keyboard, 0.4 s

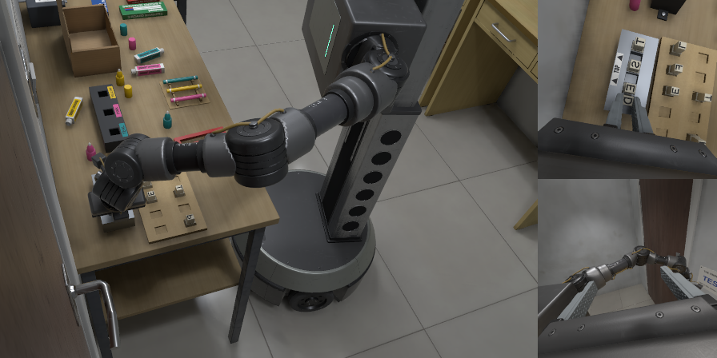R 74 575 1070, 17 7 -98, -98 -6 -18, 110. L -206 1016 728, -16 90 40, 93 0 36, 16. Base. Camera 1070, 11 76 64, 99 -14 0

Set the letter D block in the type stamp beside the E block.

L> a1 f1 w1 z15
